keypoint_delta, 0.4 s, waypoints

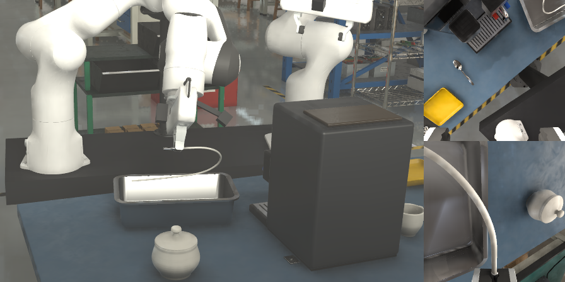R -56 477 1391, -5 89 -46, 16 -45 -88, 5. L 251 261 1564, -11 99 -6, -94 -9 34, 80. Camera 652, 1 32 95, 100 -3 0

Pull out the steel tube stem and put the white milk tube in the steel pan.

R497572474506514557502528562 L500500500
